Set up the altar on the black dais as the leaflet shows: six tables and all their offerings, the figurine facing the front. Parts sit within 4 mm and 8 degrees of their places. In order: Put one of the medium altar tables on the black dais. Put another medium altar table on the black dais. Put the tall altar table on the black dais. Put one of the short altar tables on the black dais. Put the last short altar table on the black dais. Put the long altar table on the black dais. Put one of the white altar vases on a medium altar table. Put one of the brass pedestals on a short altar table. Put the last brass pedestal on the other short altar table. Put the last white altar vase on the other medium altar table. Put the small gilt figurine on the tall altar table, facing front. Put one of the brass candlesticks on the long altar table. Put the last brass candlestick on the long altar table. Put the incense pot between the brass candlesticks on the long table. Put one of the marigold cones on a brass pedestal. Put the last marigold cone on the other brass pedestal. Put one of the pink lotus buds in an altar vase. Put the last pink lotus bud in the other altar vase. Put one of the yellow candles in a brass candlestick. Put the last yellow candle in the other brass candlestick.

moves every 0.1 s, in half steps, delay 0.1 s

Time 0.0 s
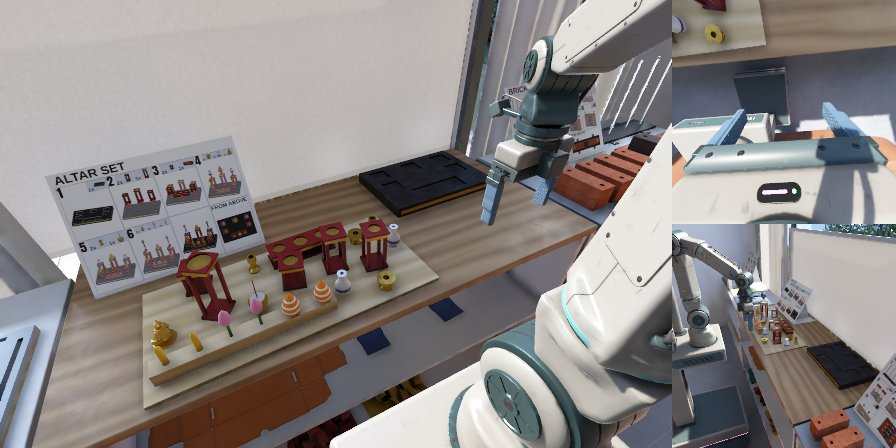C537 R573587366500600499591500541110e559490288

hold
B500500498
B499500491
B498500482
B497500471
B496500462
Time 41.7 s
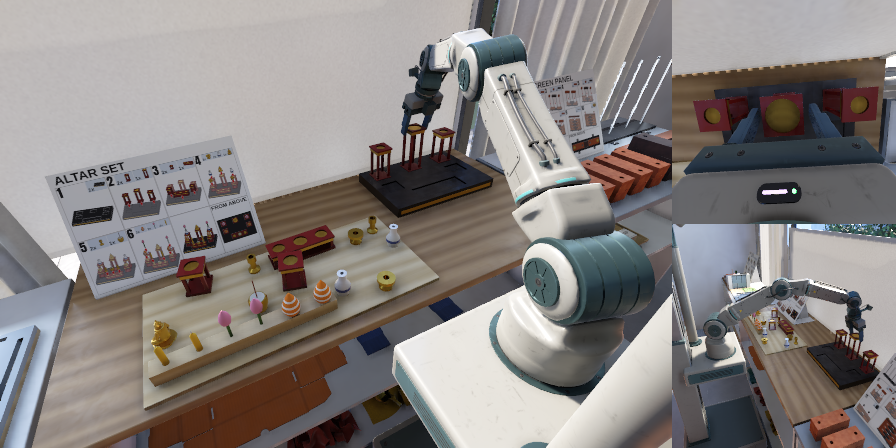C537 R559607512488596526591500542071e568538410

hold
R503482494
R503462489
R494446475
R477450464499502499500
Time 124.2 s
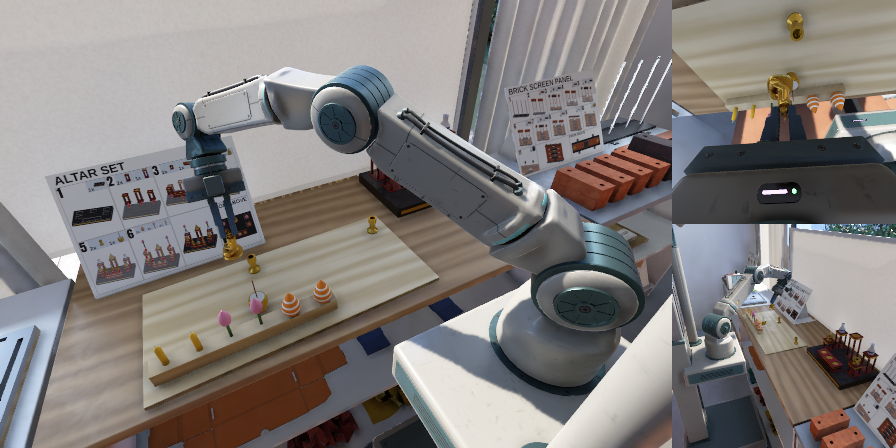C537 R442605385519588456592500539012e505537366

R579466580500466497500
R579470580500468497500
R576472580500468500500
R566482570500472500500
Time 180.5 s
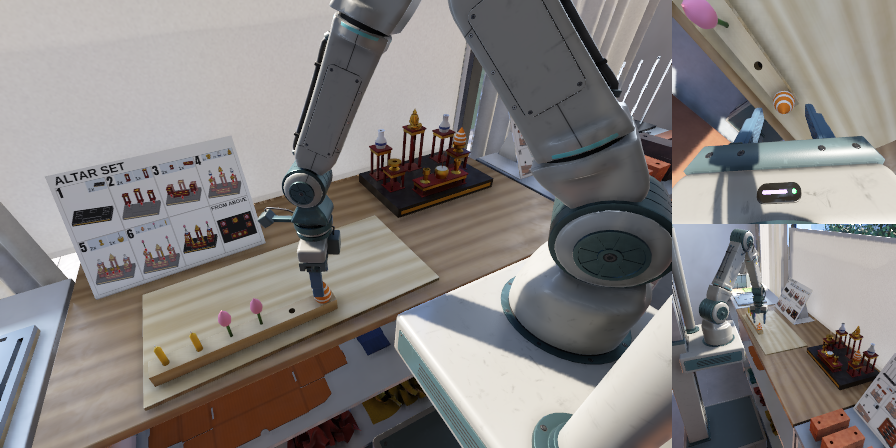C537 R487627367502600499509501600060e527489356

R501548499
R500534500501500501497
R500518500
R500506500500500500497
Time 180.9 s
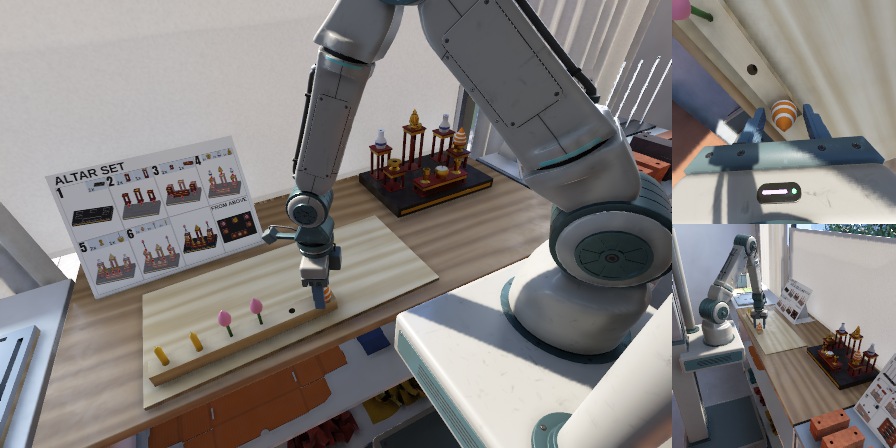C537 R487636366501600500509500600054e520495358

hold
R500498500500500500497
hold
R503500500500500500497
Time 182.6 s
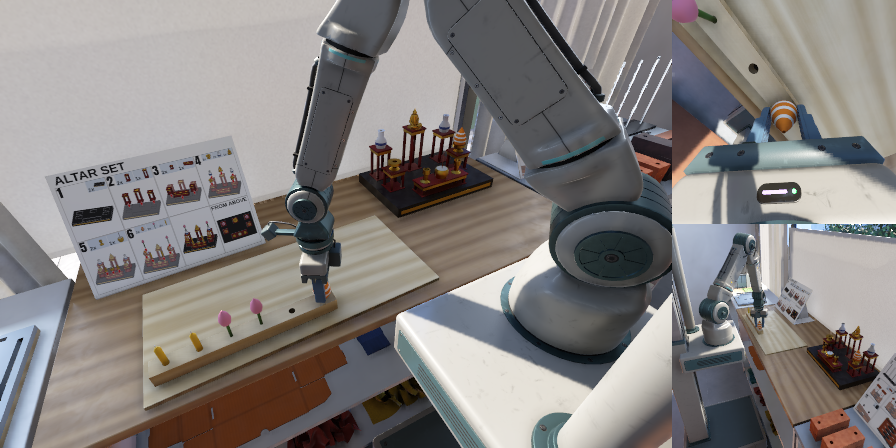C537 R487632367501600500509500600037e522494358

R513430530
R528436560
R541452587
R546468598
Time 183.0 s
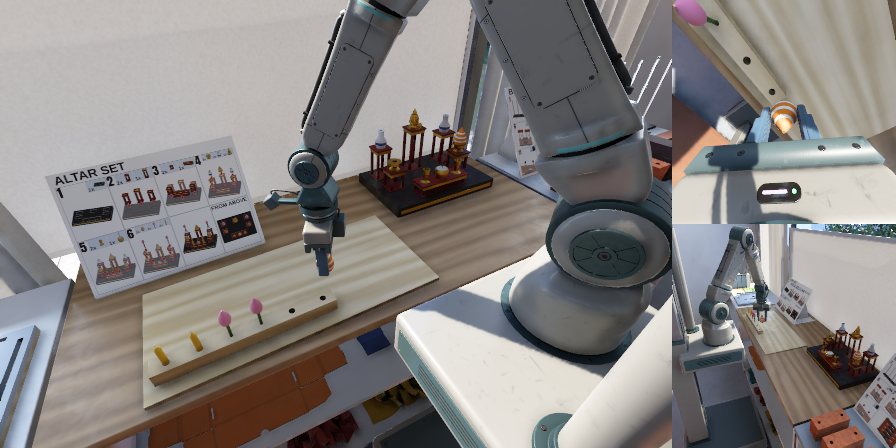C537 R490618374501600500509500600037e533486358

R548480603e540496533
R548482605
R548482605
R549482607
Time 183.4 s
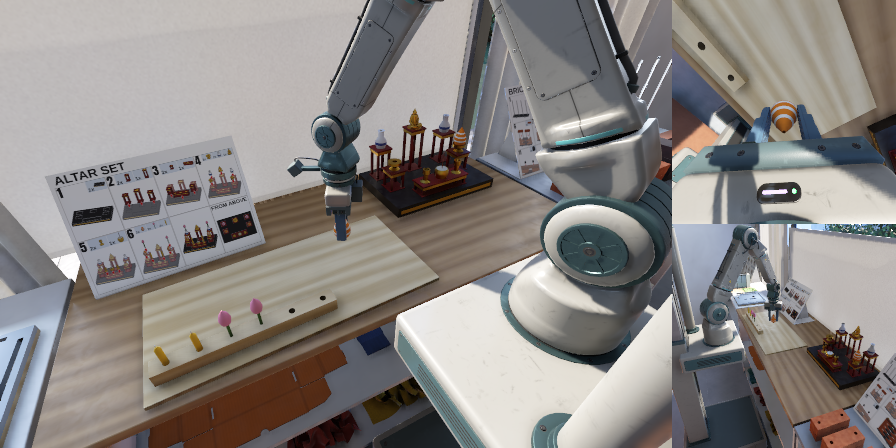C537 R500614395501600499509501600037e542484365

R549484604
R549484604
R549486604
R549484604
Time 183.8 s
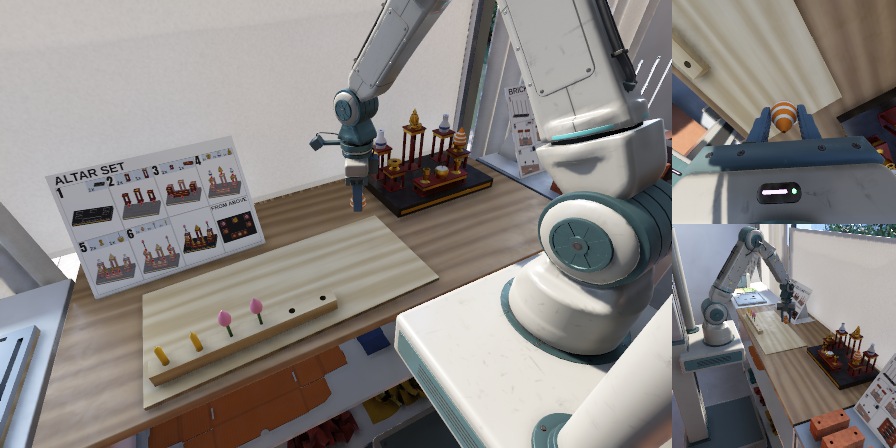C537 R510610416501600499509501600037e550486373

R548484603
R548484603
R549484604
R549484604
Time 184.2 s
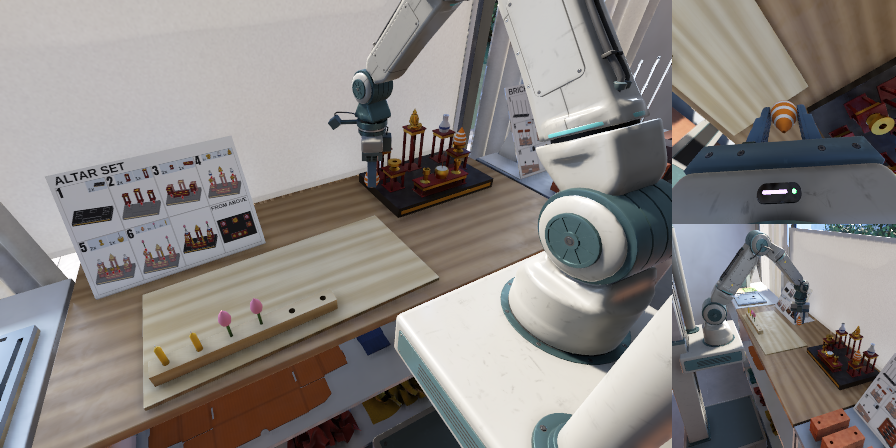C537 R519607437501600499509501600037e555489381

R549484604
R549486604
R548488605
R549490604
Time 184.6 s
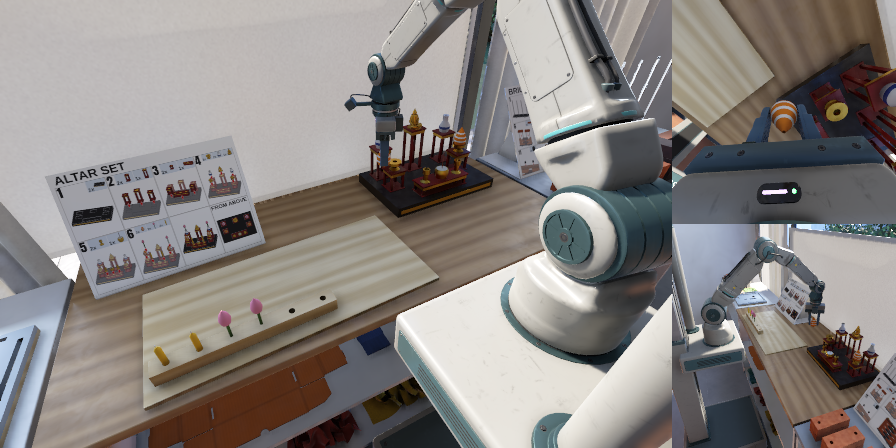C537 R529604458501600499509501600037e560496391

R546496598
R542506589
R529520562
R516532535
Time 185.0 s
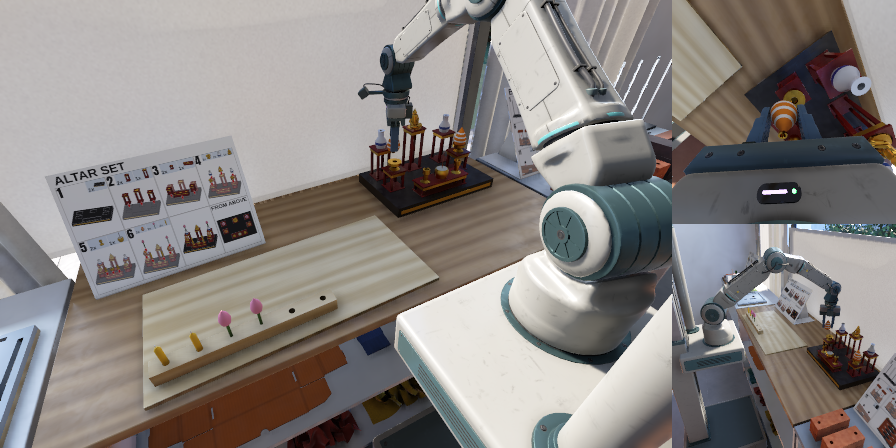C537 R538604477501600499509501600037e564506401

R506532511
R501526504
R500516500
hold
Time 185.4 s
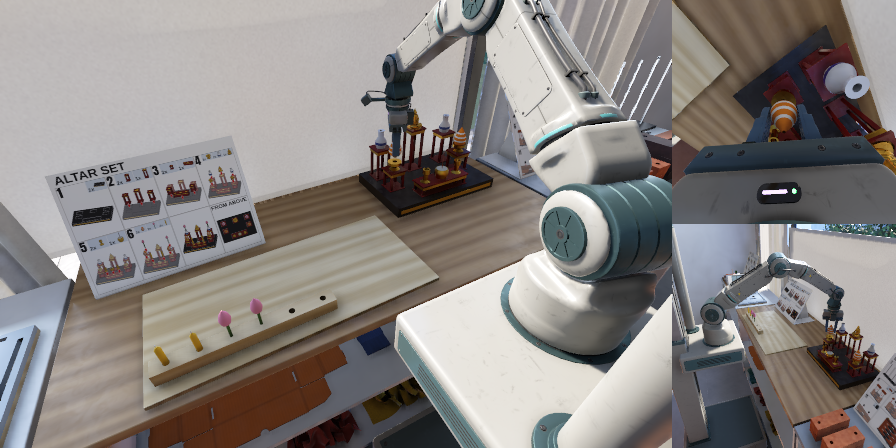C537 R540610480501600499509501600037e564511406

hold
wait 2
R499506499
R499514499
R500518497
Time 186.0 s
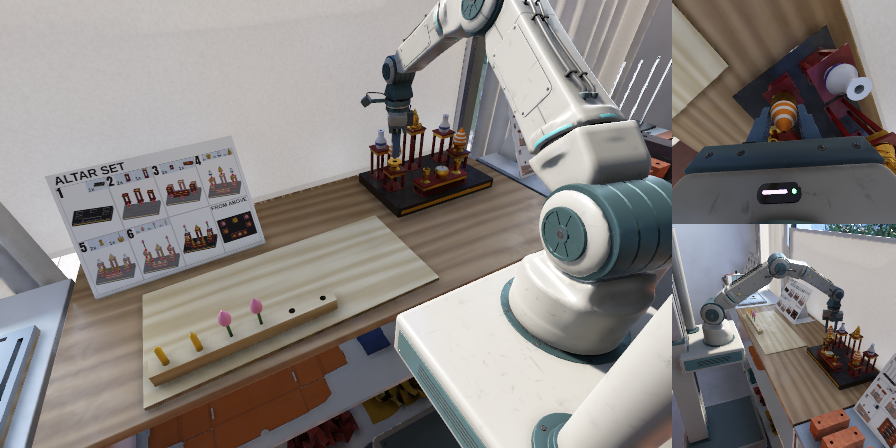C537 R539611480501600499509501600037e564512406

R500516500
R500514500
R500514500
R500510500
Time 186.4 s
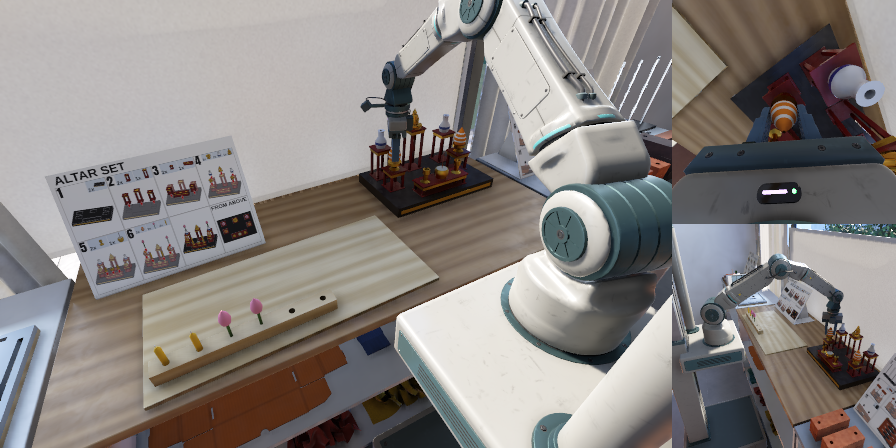C537 R539614479501600499509501600037e564513407

hold
hold
R500500500500500500515
hold
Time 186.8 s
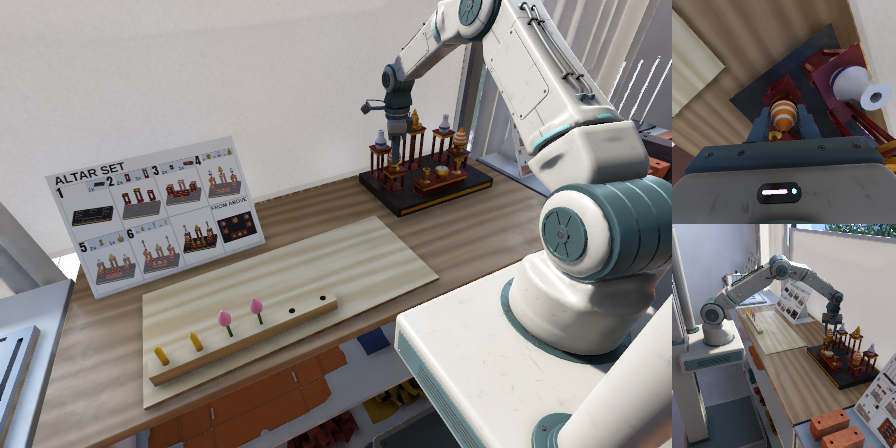C537 R539616479501600499509501600037e564514407

hold
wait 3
R500480500
R500462500
R500440500
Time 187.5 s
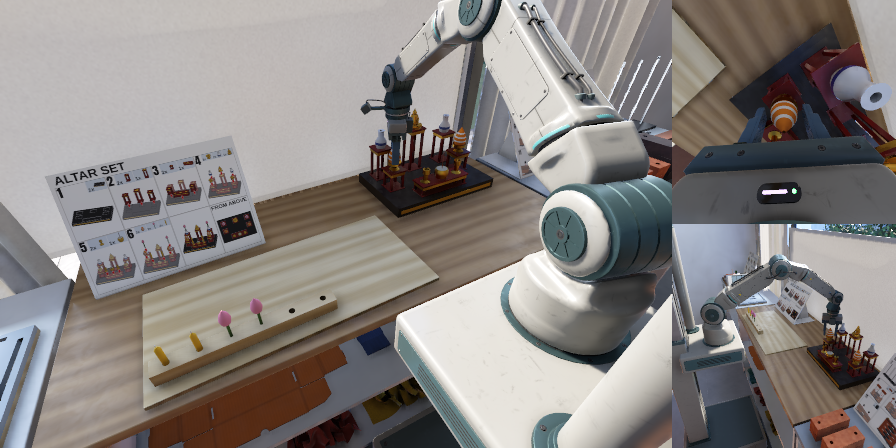C537 R539615479501600499509501600052e564513407

R497434494500502500500
R484438473500508503500
R467454445500514506500
R451476421502520510500
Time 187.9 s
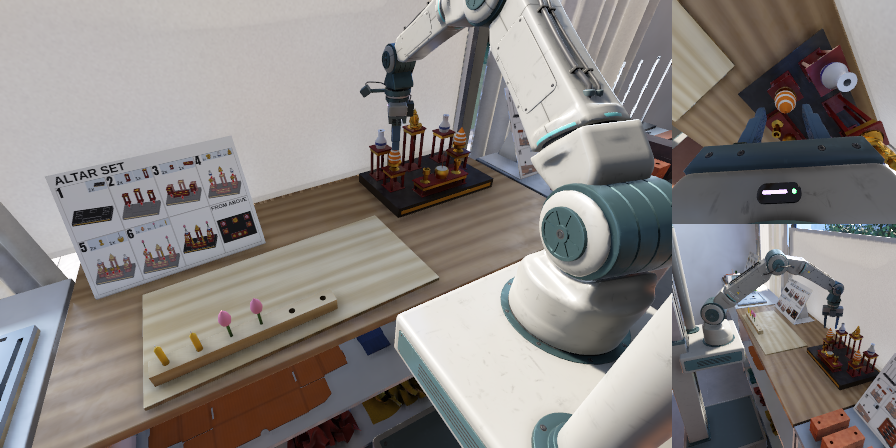C537 R538602478500600499511501599052e564507402

R442492405502524510497
R439504399502526510500
R438508398503526511500
R438510400503526511500
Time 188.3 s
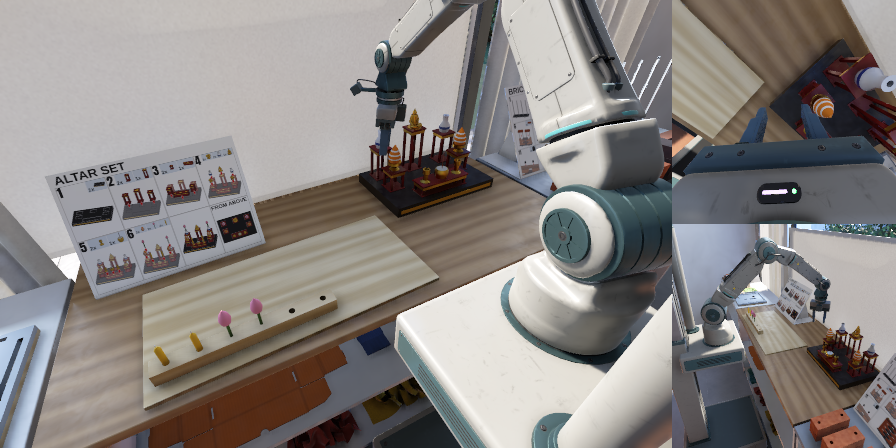C537 R527600460494600501526500596049e562495391

R438510400503526511500
R438510400504524510500
R439510399504524510497
R439508399504526510496
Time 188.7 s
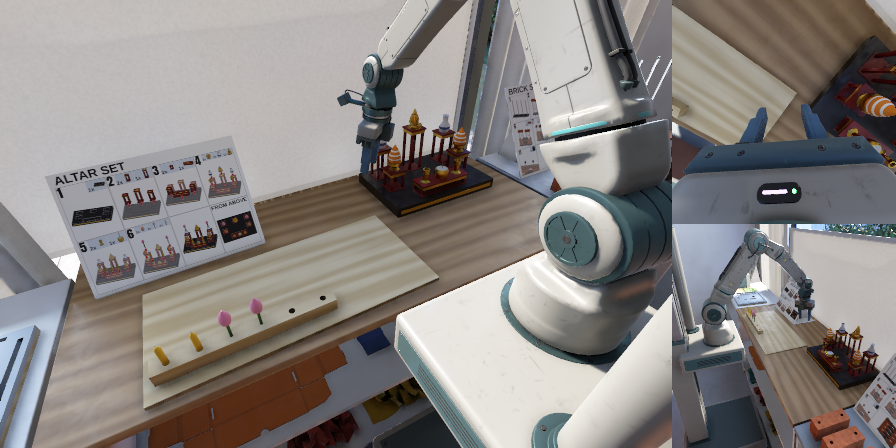C537 R515602440487599506543500590049e558487379

R438510400504526510500
R438510400506526508500
R438510400506526508500
R439508399506524508500
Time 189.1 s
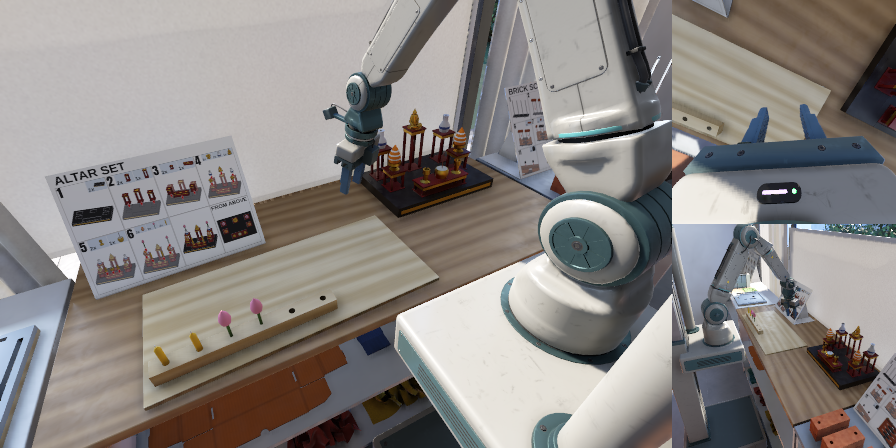C537 R503604420483598513559500581045e552482366

R439510399506524508500
R439510399507526507500
R438510400507526507500e445498416
R439508399507526507500e448502413
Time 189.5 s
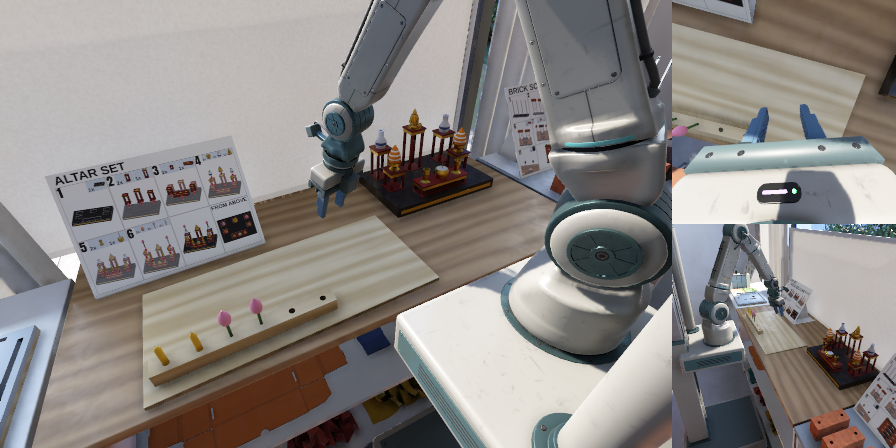C537 R491606400481596521573499569045e543479352

R442510399507526507497e452508409
R441510400507526507500e452514400
R441510400509526506500e453522393
R441510400509526506500e458526386
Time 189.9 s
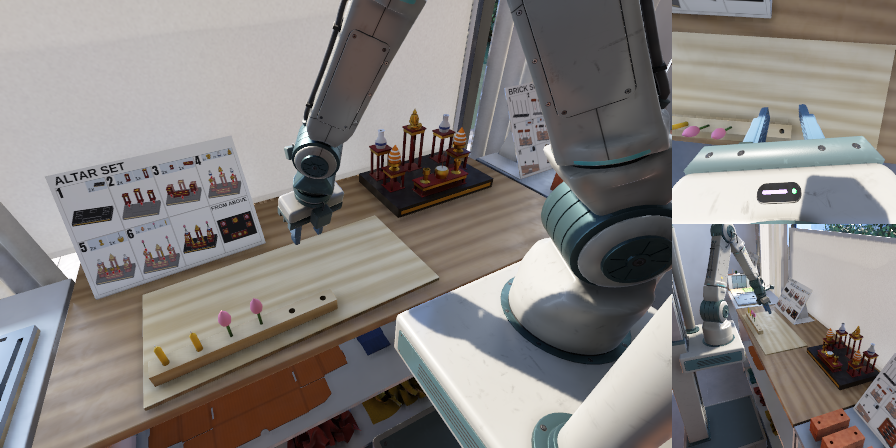C537 R477608378481593531585499553042e530482328

R442510399510526504500
R442510399510526504500
R444514403510524504497
R449518414507522504500
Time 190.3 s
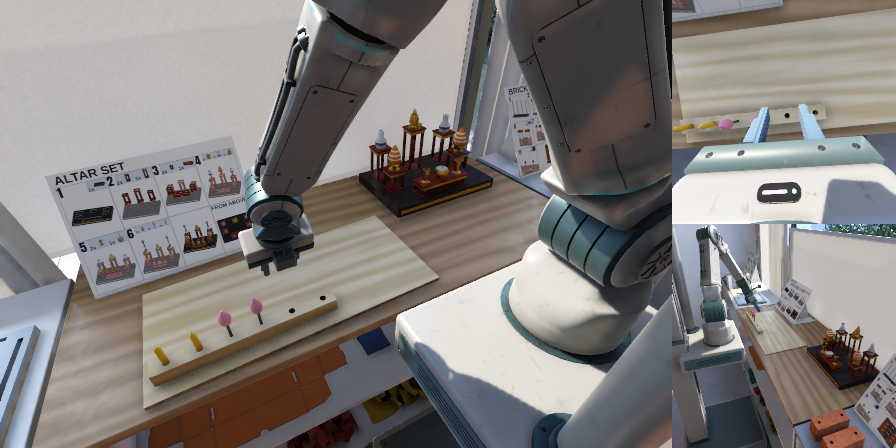C537 R467609360485590540592498539042e525487310

R457520433506518503500
R473522462504512501500
R486522489
R496516504500502500500
